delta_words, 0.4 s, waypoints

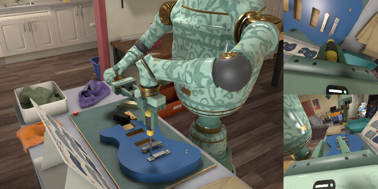R -43 527 1074, 58 7 -81, -81 0 -58, 44. L 13 519 817, 0 100 0, 65 0 -76, 28. Base. Camera 733, -1 44 90, 100 3 0

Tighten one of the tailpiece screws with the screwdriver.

R right 0 tipaway 0 L left 1 near 2 ccw 49 close 10 B500500500
